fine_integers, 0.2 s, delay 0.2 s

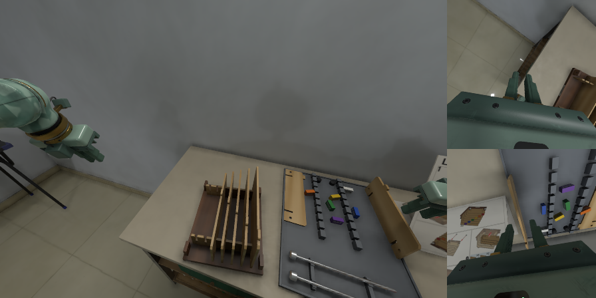R 398 -542 929, 21 -5 -98, 28 96 1, 34. L 507 377 1034, 34 0 -94, 5 -100 2, 14. Base. Head 0 39. Camera 169 0 1340, 78 0 -63, 0 -100 0
39821,-54248,92899,4218,28888,-313,3425,50680,37750,103406,30871,849,5407,1425,0,0,0,19,6809

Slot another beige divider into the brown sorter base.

39279,-54385,92655,4290,28904,-316,3425,50713,37762,103384,30876,851,5403,1425,-1,-6,3,19,6809
